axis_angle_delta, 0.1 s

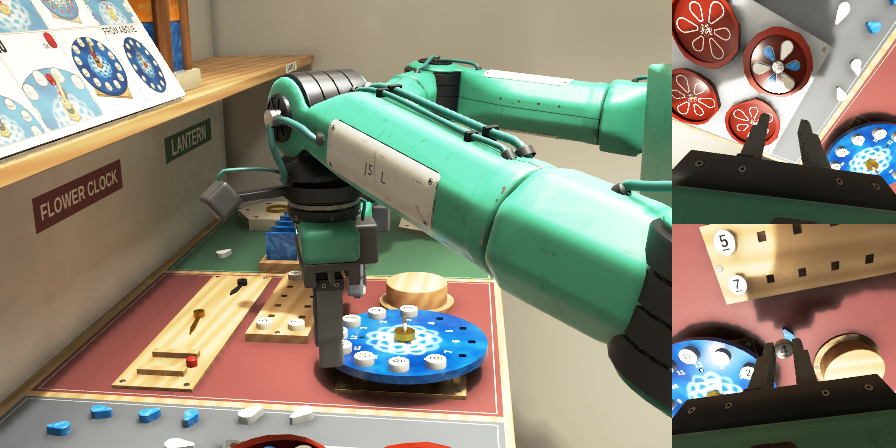R 535 -14 63, 0 0 -100, 0 -100 0, 21. L 508 352 137, 0 0 -100, 28 -96 0, 36. Base. Camera 381 1021 435, 17 -95 -26, -99 -16 -3

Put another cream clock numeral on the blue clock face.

right position: -4.8 2.2 0.8; rotation: 0.19 0.97 0.13 0.3; gripper: 0.0
left position: 0.0 0.0 0.0
base: 0.0 0.0 0.0
